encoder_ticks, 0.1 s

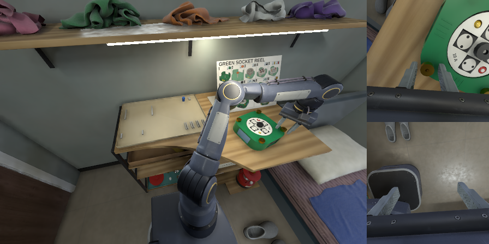R joints -12 -5 -24 109 -23 72 -5, 329 -348 842, 0 0 -100, 0 -100 0, 110. L joints 40 41 64 65 -56 98 -131, 533 350 858, 0 0 -100, -58 81 0, 38. Torso joints 295. Base. Head 78 47. Camera -12 78 1309, 14 67 -73, 98 -20 0
1906,1991,1776,3293,1789,2871,1991,110,2498,2512,2774,2793,1414,3161,557,38,295,0,0,2048,2941,2583

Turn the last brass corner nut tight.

1906,1991,1775,3294,1789,2871,1991,110,2478,2495,2723,2788,1447,3144,860,38,295,0,0,2048,2940,2583
